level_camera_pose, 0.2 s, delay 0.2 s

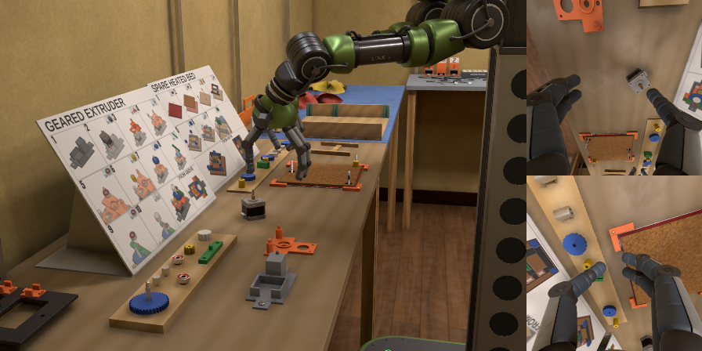R 49 378 1596, 2 100 -2, 90 -3 -44, 22, tips 0 -20 146, 12 19 147, -12 18 147. L 17 326 1164, 0 100 0, -92 0 39, 94, tips 0 56 146, 12 -54 147, -12 -55 147. Base. Camera 444, -1 28 96, 100 2 0
R512594649502600498590497456022t500500500i500500500m500500500 L504582541500600500408500539094t500500500i500500500m500500500 B500500500

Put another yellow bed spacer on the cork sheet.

R498595652501600500598499481022i500501500
